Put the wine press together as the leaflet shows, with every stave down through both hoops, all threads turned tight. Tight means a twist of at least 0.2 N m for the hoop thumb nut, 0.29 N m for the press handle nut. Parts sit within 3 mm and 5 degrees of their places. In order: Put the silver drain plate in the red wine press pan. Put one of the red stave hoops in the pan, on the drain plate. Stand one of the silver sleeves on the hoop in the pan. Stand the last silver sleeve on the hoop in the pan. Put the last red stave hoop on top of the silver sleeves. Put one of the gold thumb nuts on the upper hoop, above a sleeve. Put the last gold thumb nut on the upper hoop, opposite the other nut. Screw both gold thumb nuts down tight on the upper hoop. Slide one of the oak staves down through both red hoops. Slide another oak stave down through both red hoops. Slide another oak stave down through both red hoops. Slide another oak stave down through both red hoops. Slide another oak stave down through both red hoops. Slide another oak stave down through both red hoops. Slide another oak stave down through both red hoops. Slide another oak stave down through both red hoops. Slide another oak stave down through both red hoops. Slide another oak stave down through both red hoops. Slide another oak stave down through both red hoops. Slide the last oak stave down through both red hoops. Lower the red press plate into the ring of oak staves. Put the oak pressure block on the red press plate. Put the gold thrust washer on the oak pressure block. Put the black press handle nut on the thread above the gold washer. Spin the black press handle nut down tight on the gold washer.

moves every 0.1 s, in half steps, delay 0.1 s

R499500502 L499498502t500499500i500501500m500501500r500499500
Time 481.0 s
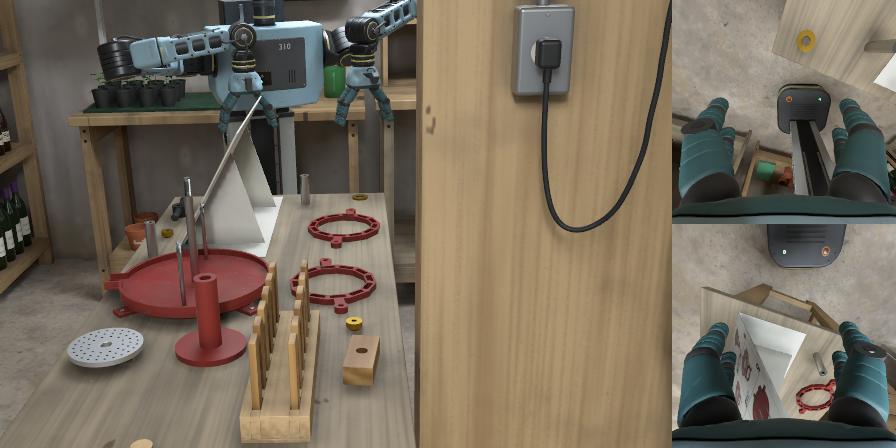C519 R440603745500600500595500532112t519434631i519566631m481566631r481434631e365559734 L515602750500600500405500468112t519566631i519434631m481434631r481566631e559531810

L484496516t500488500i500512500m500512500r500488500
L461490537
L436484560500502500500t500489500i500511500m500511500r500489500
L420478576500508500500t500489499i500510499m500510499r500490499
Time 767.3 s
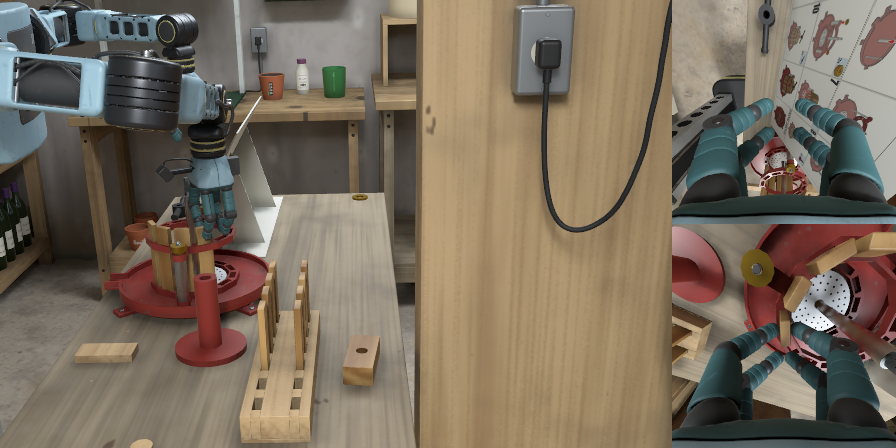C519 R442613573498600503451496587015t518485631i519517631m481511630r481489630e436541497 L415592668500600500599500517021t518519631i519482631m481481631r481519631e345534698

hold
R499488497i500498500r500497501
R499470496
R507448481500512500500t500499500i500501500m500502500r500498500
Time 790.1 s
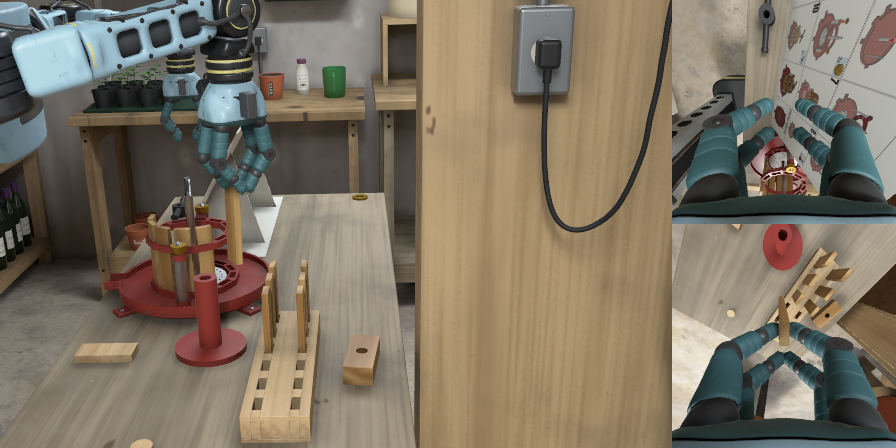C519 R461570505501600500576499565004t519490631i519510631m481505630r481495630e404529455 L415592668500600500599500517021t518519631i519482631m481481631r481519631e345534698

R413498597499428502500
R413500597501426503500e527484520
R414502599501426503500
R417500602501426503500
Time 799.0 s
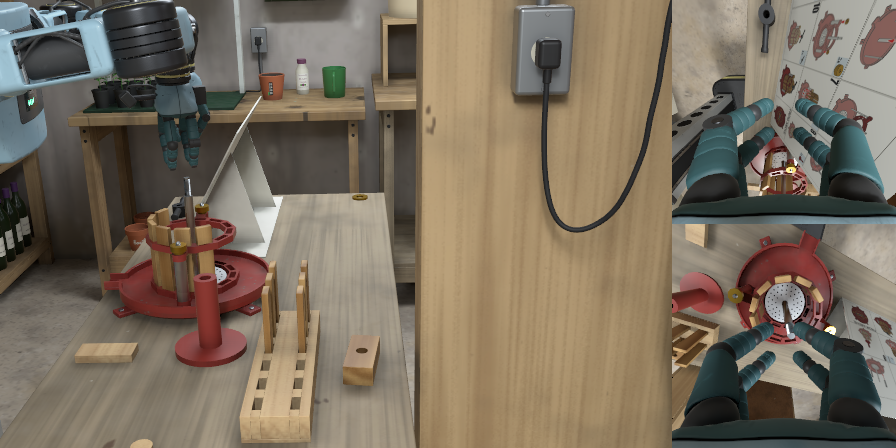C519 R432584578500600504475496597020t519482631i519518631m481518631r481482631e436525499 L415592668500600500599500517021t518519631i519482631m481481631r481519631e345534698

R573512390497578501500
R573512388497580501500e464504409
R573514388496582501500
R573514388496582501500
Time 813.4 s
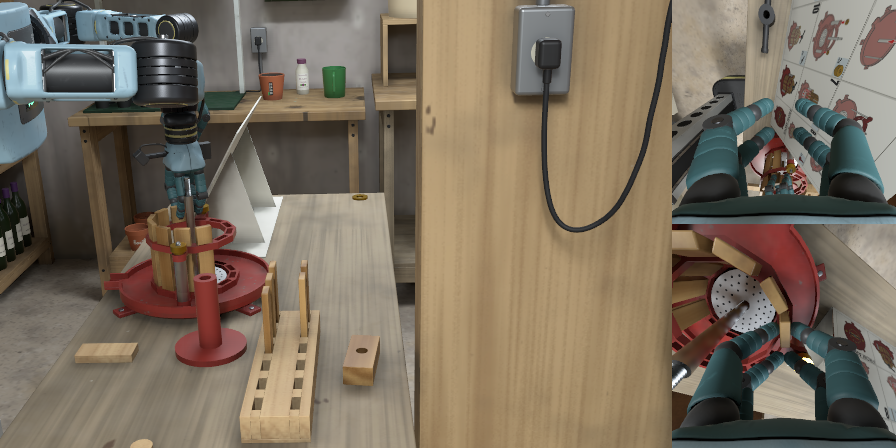C519 R425614604498600504452495588010t519487631i519514632m481508630r481492630e437539528 L415592668500600500599500517021t518519631i519482631m481481631r481519631e345534698

Rt500495500i500504500m500508501r500492501
hold
R499496497m500504501
R499480497i500499499r500498500e501486498
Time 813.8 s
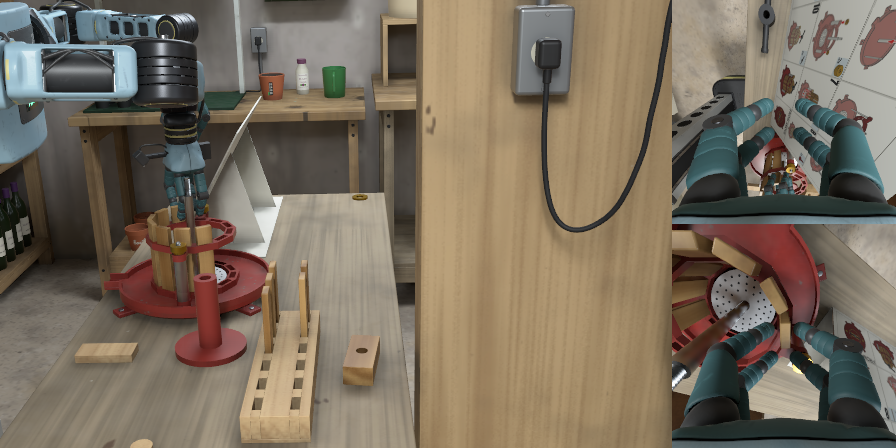C519 R425614604498600504452495588019t519483631i519518632m481515631r481484631e437539528 L415592668500600500599500517021t518519631i519482631m481481631r481519631e345534698

R499460497500502500500i500500499m500504500r500498500e501474496 Le502494501
R499432497500512500500r500498500
R499410496500526500500i500501500
R502392488500538500500
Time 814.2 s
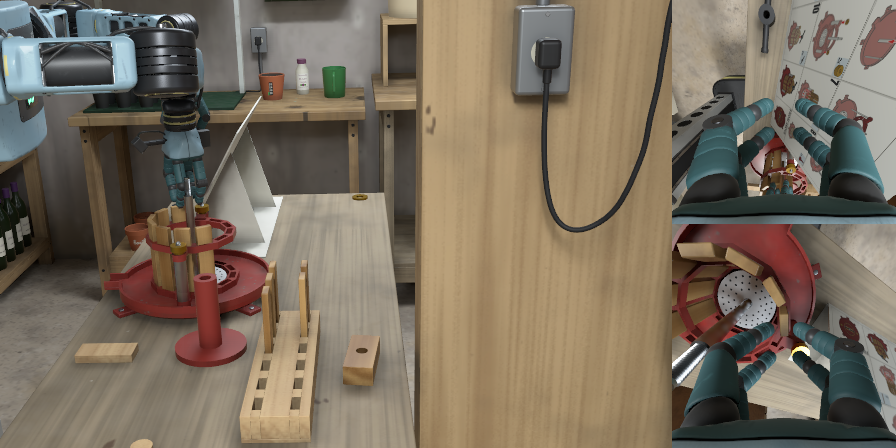C519 R425603603499600505458495591019t519483631i519518631m481518631r481483631e437534526 L415592668500600500599500517021t518519631i519482631m481481631r481519631e345534698

R508388477498544499500
R519400452498548499500e501448449
R530422426497550501500m500499500e500456428
R541454402499554502500e498472408
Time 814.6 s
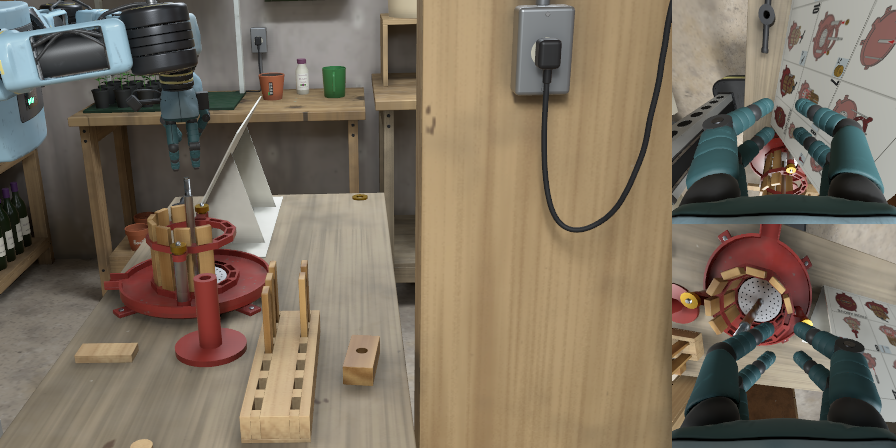C519 R428586597501600505485496599019t519483631i519518631m481519631r481482631e437525518 L415592668500600500599500517021t518519631i519482631m481481631r481519631e345534698

R547482389497556501500e495488394
R551502384497558501500e489498392
R550510382497560501500
R549512384497564501500
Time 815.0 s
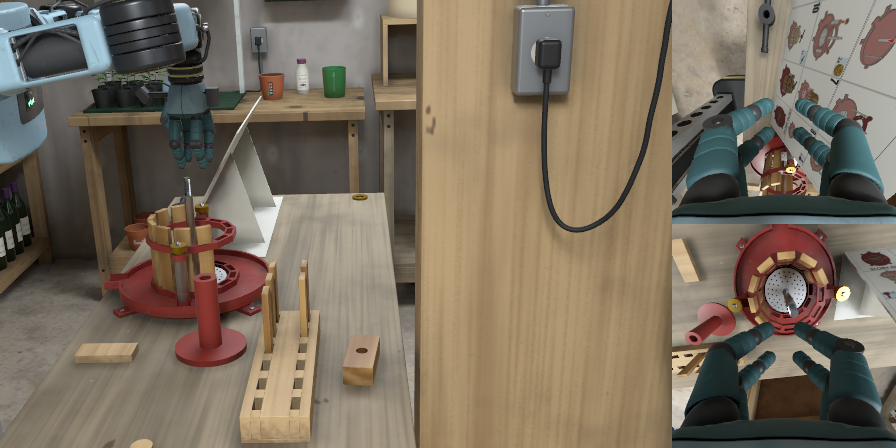C519 R437584577501600504520496598019t519483631i519518631m481518631r481482631e435523498 L415592668500600500599500517021t518519631i519482631m481481631r481519631e345534698

R549514384497566501500
R550514382497566501500
R550514382497566501500e456508408
R550514382497566501500
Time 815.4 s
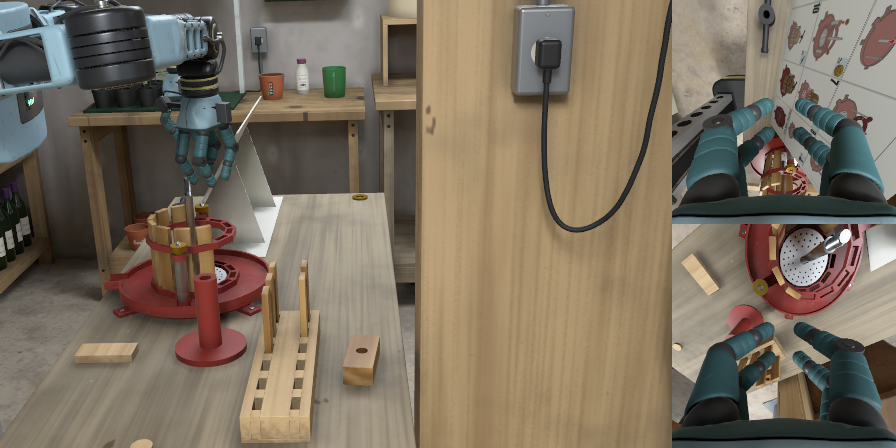C519 R446586557502600503557496582019t519483631i519518631m481518631r481482631e429526480 L415592668500600500599500517021t518519631i519482631m481481631r481519631e345534698

R550512382497564501500
R550512382497562501500
R550514382497562501500
R550514382497560501500
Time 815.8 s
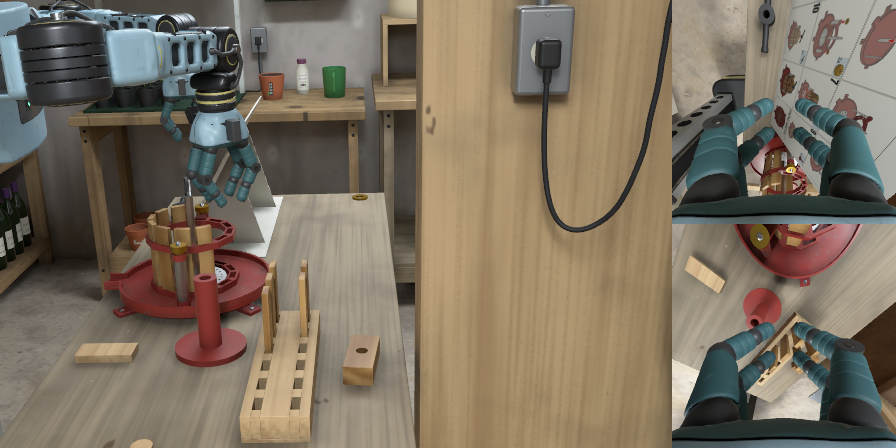C519 R455588536502600502584498555019t519483631i519518631m481518631r481482631e420528467 L415592668500600500599500517021t518519631i519482631m481481631r481519631e345534698

R549514384497558501500
R549518384497554501500e461508465
R548526388497552501500
R544548399497548501500
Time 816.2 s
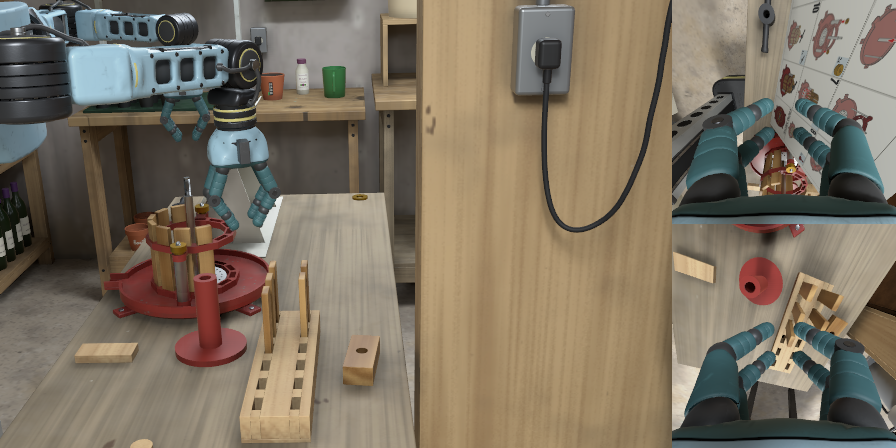C519 R464592516501600501597499523019t519483631i519518631m481518631r481482631e412530460 L415592668500600500599500517021t518519631i519482631m481481631r481519631e345534698

R537570413497546501500
R524584443498536499500
R511582468498526499500
R502558488
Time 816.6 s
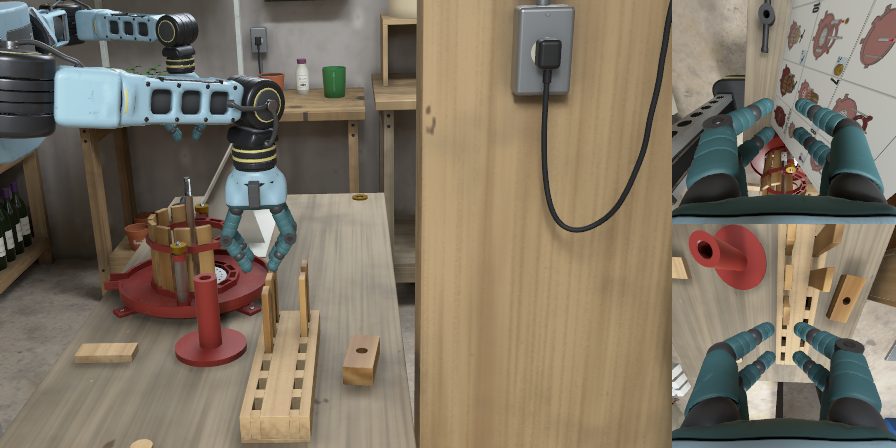C519 R470605504500600501600500500019t519483631i519518631m481518631r481482631e410534458 L415592668500600500599500517021t518519631i519482631m481481631r481519631e345534698

hold
R498508499501502498500
hold
hold
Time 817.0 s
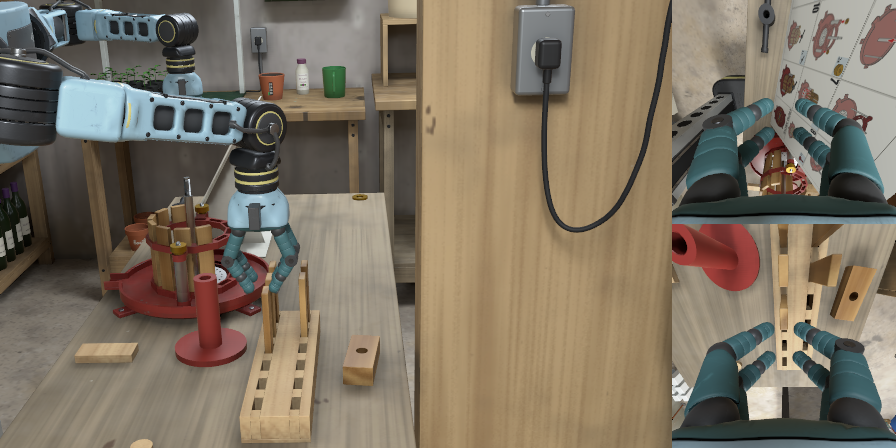C519 R470609504500600500600500497019t519483631i519518631m481518631r481482631e411535458 L415592668500600500599500517021t518519631i519482631m481481631r481519631e345534698

hold
hold
R497498501
hold
R497498501
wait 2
R497516501
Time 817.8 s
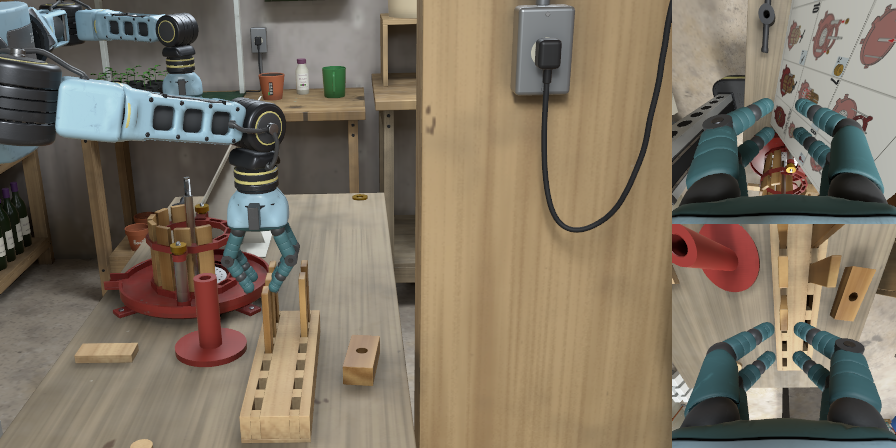C519 R470608504500600501600500497019t519483631i519518631m481518631r481482631e411535459 L415592668500600500599500517021t518519631i519482631m481481631r481519631e345534698

R499534504
R499544502
R497540501
R498526499
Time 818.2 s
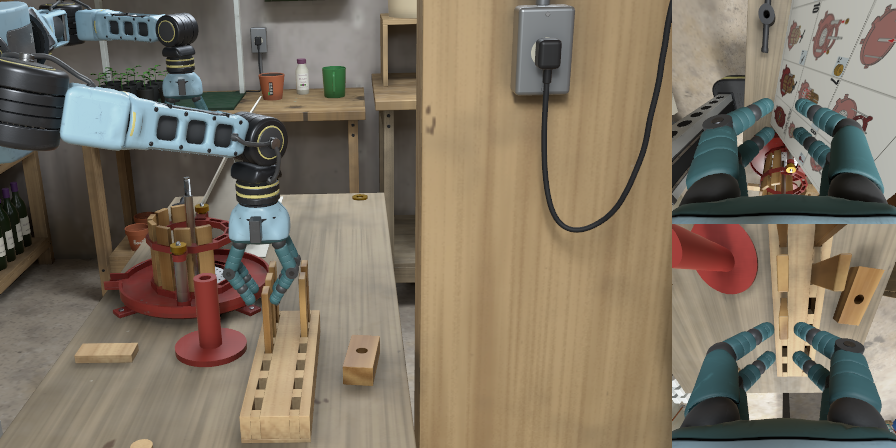C519 R470615505500600500600500497019t519483631i519518631m481518631r481482631e412537460 L415592668500600500599500517021t518519631i519482631m481481631r481519631e345534698

hold
hold
Rt500505500i500496500m500496500r500505500
hold
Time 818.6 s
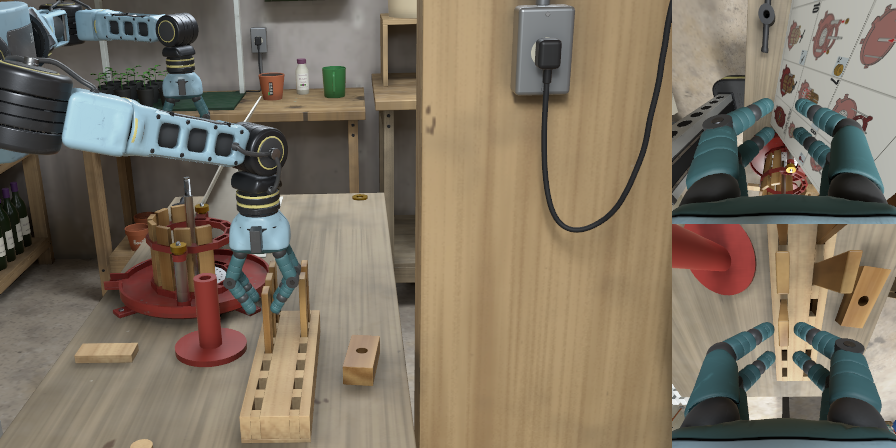C519 R470617505500600500600500497018t519483631i519518631m481517631r481483631e412538460 L415592668500600500599500517021t518519631i519482631m481481631r481519631e345534698

Rt500505500i500496500m500496500
Rt500505500i500496500m500496500r500505500
Rt500505500i500496500m500496500r500505500
Rt500505500i500496500m500496500r500505500
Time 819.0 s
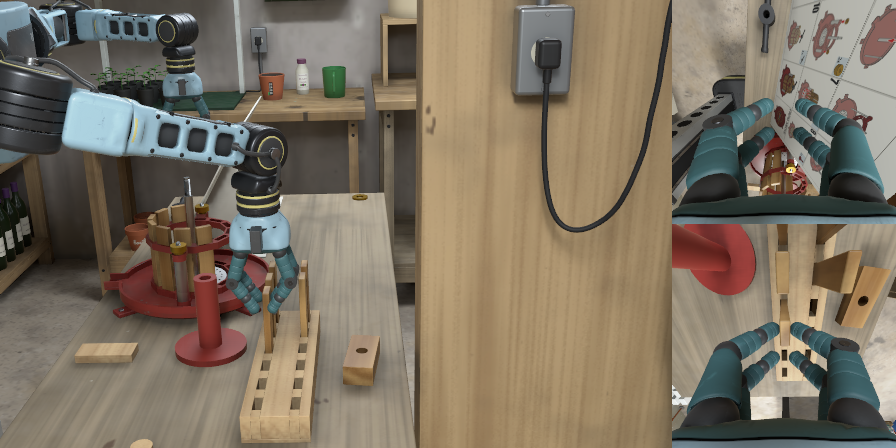C519 R470617505500600501600500497008t519489631i519513631m481512631r481489631e412538460 L415592668500600500599500517021t518519631i519482631m481481631r481519631e345534698

Rt500499500i500501500m500496500r500505500
Rm500496500r500505500
Ri500500499m500496500r500505500
Rm500496500r500503500
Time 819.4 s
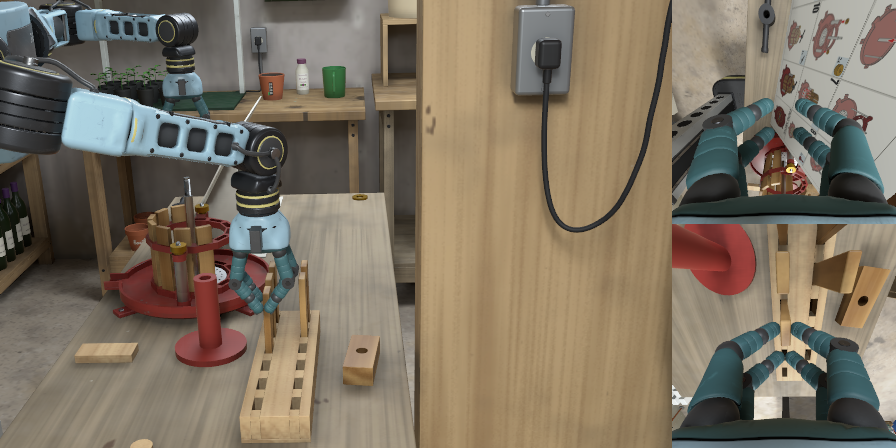C519 R470617505500600501600500497010t519489631i519514631m481508631r481494631e412538460 L415592668500600500599500517021t518519631i519482631m481481631r481519631e345534698

Rt500503499i500496499m500497499r500503499
Rt500508497i500488496m500490495r500511494
Rt500505500i500496501m500496500r500502500
Rt500504498i500494498m500493497r500508497
Rt500509496i500487494m500485493r500515493
Rt500513493i500479489m500479488r500522487
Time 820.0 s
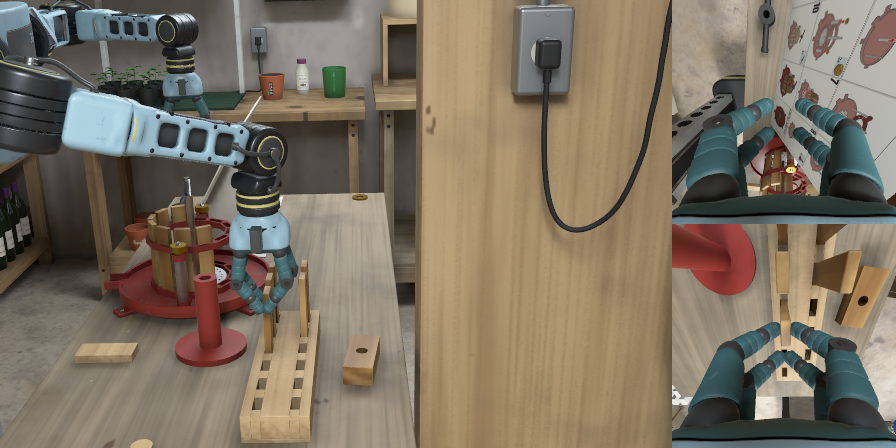C519 R470617505500600501600500497005t519491631i519512631m481506631r481495631e412538460 L415592668500600500599500517021t518519631i519482631m481481631r481519631e345534698

hold
Rm500479488r500522487
Ri500480490
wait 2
R498482499
R498462499
R498434499500496500500e494478494 Le502500501
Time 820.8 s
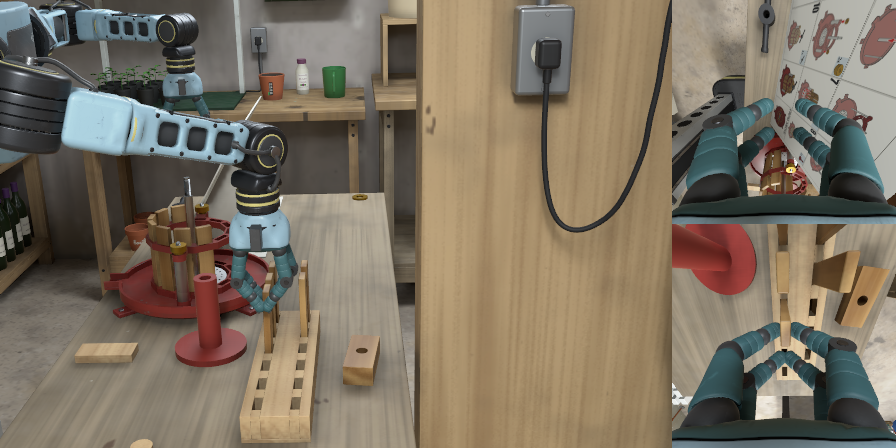C519 R470614505500600501600500497004t519491630i519512631m481506631r481496631e412537459 L415592668500600500599500517021t518519631i519482631m481481631r481519631e345534698

R497414501500490500500e493472495
R500394500500482500500
R502382501500474500500
R503374503499468502500
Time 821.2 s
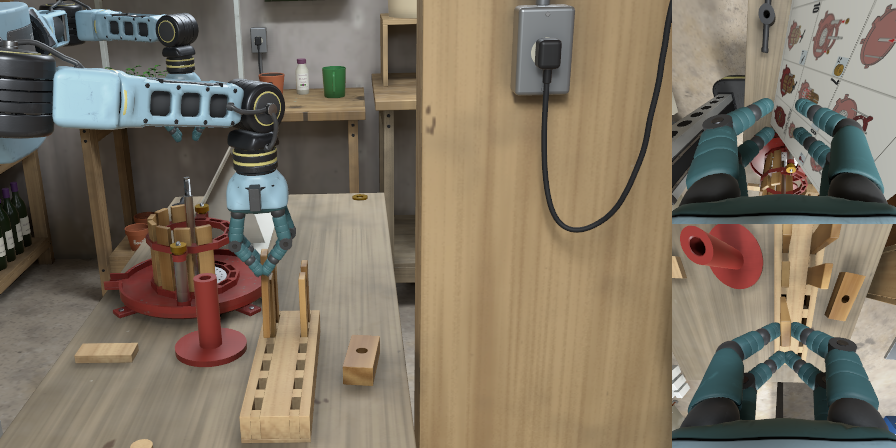C519 R470597505501600501600499507004t519491630i519512631m481506631r481496631e409532458 L415592668500600500599500517021t518519631i519482631m481481631r481519631e345534698

R503374510497464501500
R502382530497462501500
R500394555500462500500
R497422586499460502500e545462546
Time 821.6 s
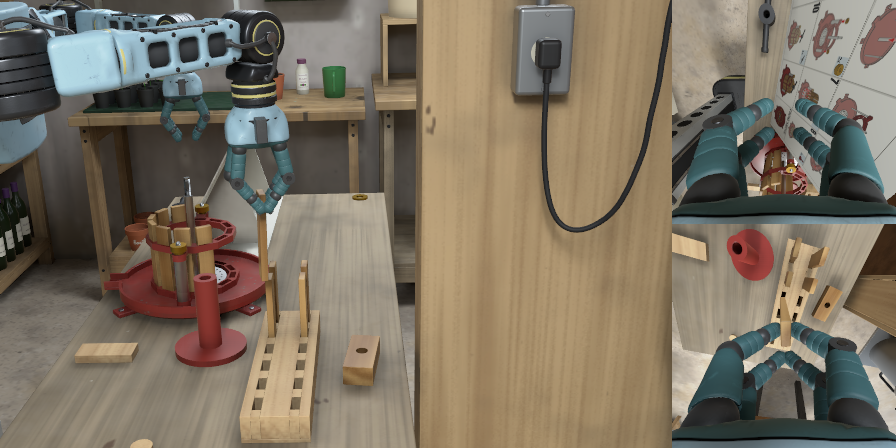C519 R471576509501600500596499529004t519491630i519512631m481506631r481496631e412527460 L415592668500600500599500517021t518519631i519482631m481481631r481519631e345534698

R496450609500458500500
R495476621500456500500
R494492625500456500500
R494498625500456500500
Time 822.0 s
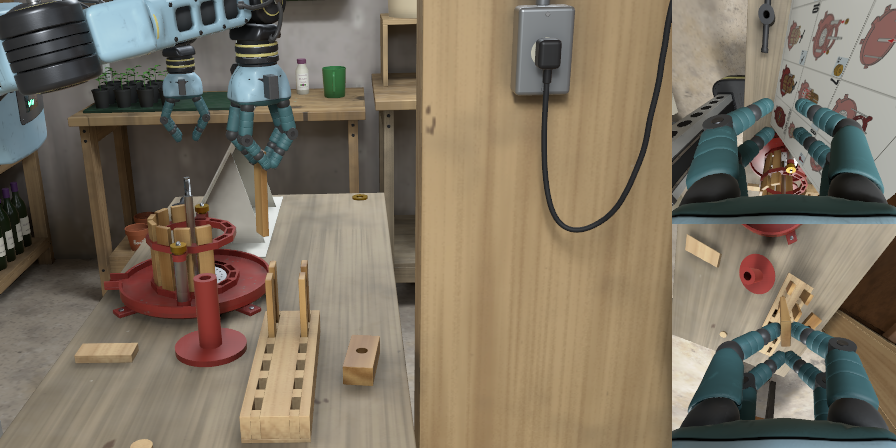C519 R471569530500600500585500553004t519491630i519512631m481506631r481496631e422522471 L415592668500600500599500517021t518519631i519482631m481481631r481519631e345535698

R493500623502456501500e552486582
R487500622502454501500e547488584
R479500620503454499500e540490584
R466500620503454499500e533492582
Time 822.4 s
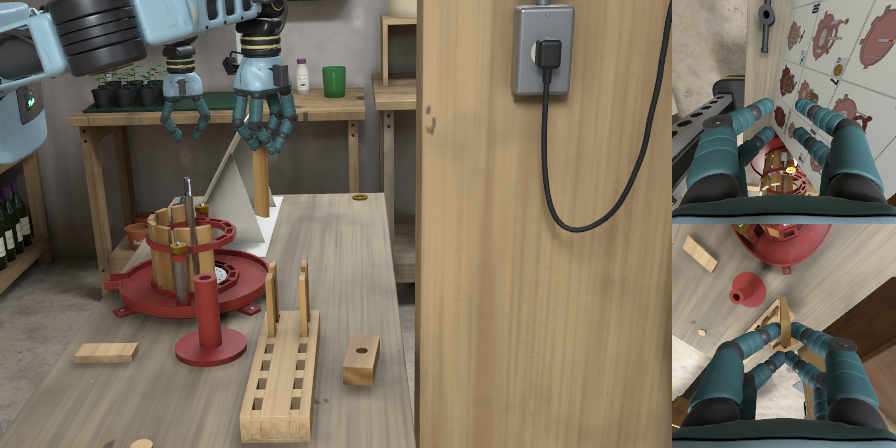C519 R469569552500600499567501574004t519491630i519512631m481506631r481496631e430520486 L415592668500600500599500517021t518519631i519482631m481481631r481519631e345534698

R455500616503456499500e527494580
R442500611502456501500e521494578
R431502605502458501500e518496576
R424502602502458501500t500512495i500479489r500521488e512494574
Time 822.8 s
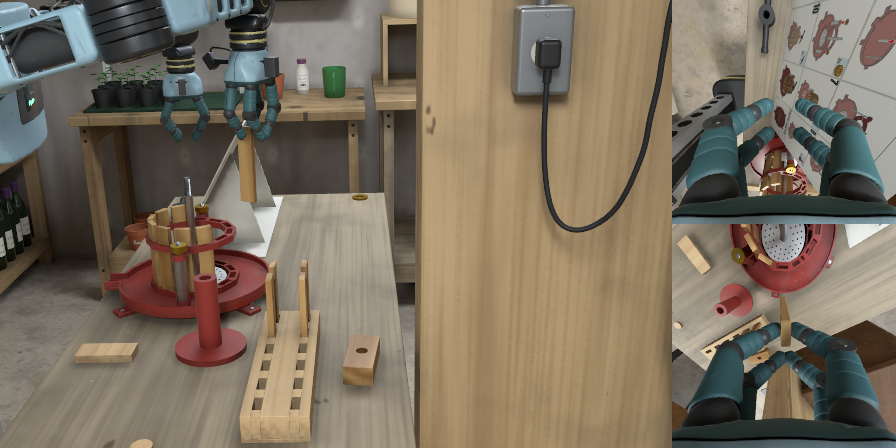C519 R460570572500600499544501590004t519491630i519512631m481506631r481496631e435518500 L415592668500600500599500517021t518519631i519482631m481481631r481519631e345534698

R419500599503460499500
R415500595503462499500
R416502593502464501500
R418514594502466501500
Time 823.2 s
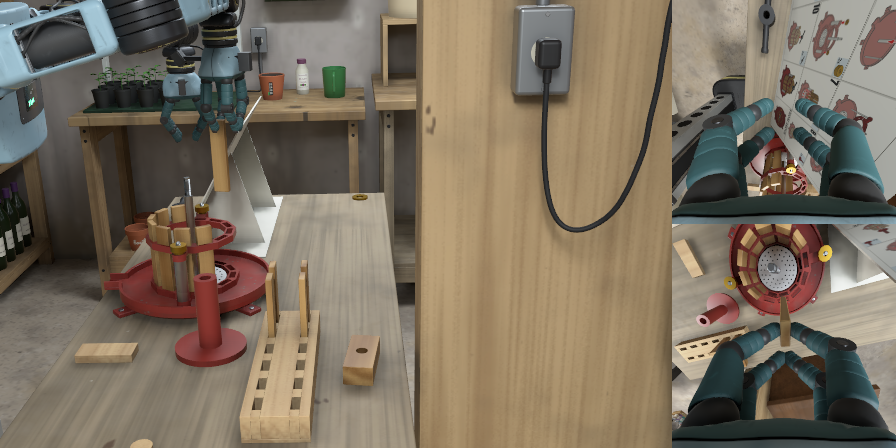C519 R446570590501600500522500598004t519491631i519511631m481506631r481496631e436517514 L415592668500600500599500517021t518519631i519482631m481481631r481519631e345534698

R423528587502468501500
R443546565502474501500e496520564
R466556537502480501500e499522540
R485544512
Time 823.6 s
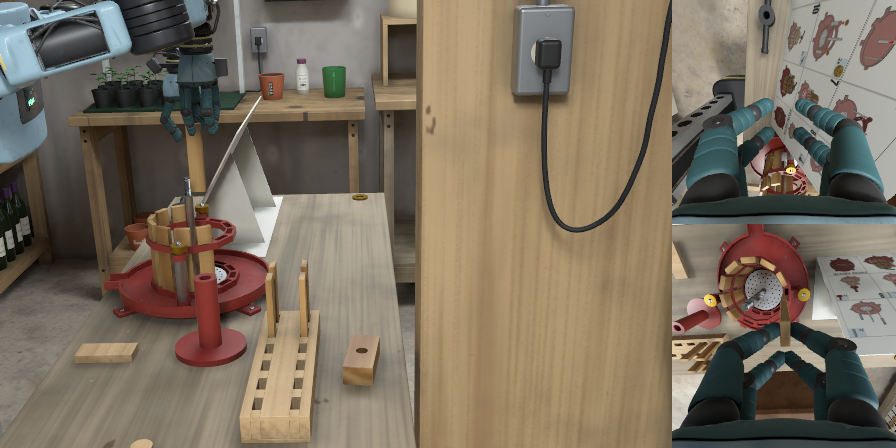C519 R435577603500600499504501600004t519491631i519511631m481506631r481496631e435520527 L415592668500600500599500517021t518519631i519482631m481481631r481519631e345534698

hold
hold
hold
hold
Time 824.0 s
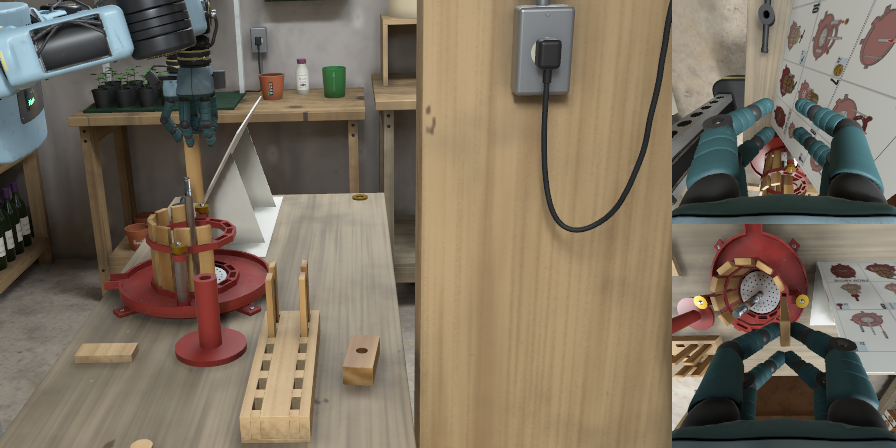C519 R434580604500600500503500600004t519491631i519511631m481506631r481496631e435521527 L415592668500600500599500517021t518519631i519482631m481481631r481519631e345534698

hold
hold
hold
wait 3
R498498495
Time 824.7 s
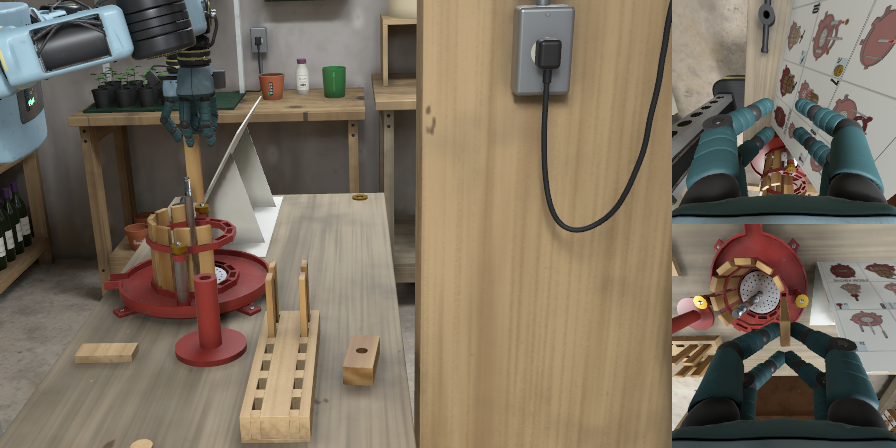C519 R434580604500600500503500600004t519491631i519511631m481506631r481496631e435521527 L415592668500600500599500517021t518519631i519482631m481481631r481519631e345534698

hold
hold
hold
hold
R499520497502498501500
